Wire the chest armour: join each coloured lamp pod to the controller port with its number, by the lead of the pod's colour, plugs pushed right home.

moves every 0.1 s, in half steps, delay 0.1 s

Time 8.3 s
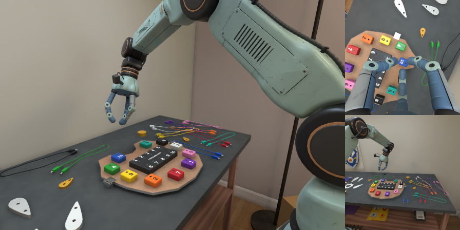C516 R457555412486591460424516563024t500480646i518510647m482510646e520469375

R463522497486532490500
R465522497484532488500
R467522496484532488500
R467522498486532490500
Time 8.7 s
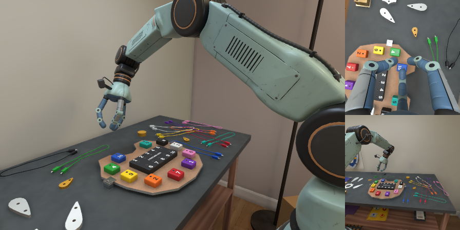C516 R449560411484587454443530576024t500480646i518510647m482510646e515477379

R467520496486532490500
R467522496486532488500
R467522496486532488500
R467522496486532490500
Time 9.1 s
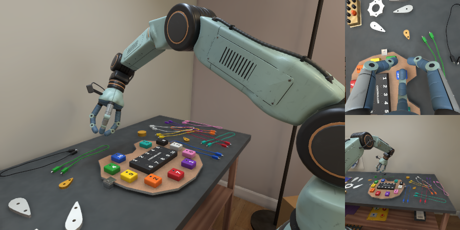C516 R441565410480584449469544584024t500480646i518510647m482510646e511487382

R467522496486532490500
R467522496486532488500
R467524496486532488500
R465526497486532490500
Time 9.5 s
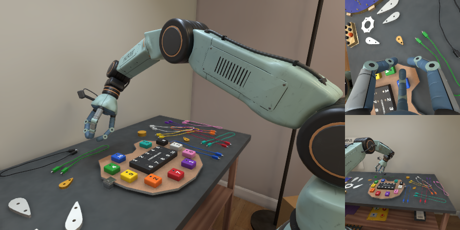C516 R434570409474580446493554584024t500480646i518510647m482510646e508494384

R466526499486532490500
R465524497486532488500
R465528495486532488500
R463532495486532490500
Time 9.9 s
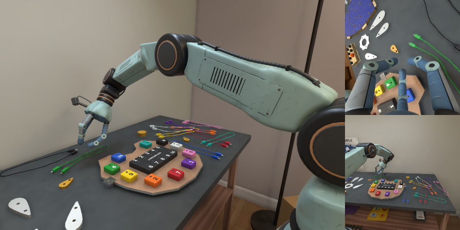C516 R427575409469578445515561578024t500480646i518510647m482510646e506500385

R461534495486532490500
R461536493486532490500
R468540490488528489500
R478536487491520493500
